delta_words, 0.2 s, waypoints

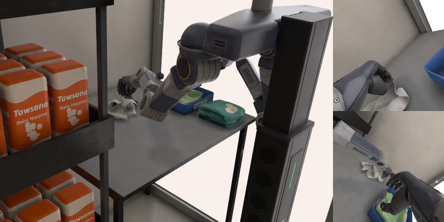R 135 587 1504, -35 93 13, -87 -37 31, 49, tips 15 15 124, 21 78 126, 4 79 126, -13 79 122, -27 82 110. L -141 720 1647, -19 94 30, 50 35 -79, 0, tips 15 -47 121, 21 -54 125, 4 -52 124, -13 -50 122, -28 -52 110. Base. Camera 1560, 2 44 90, 100 -6 0

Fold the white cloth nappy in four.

R right 0 tipaway 0t500500500i500500500r500499500l500499500 L left 2 down 12 away 14 tipnear 1 cw 5 tipright 1t502490495i499509497m500502499r500500500l500500500 B500500500
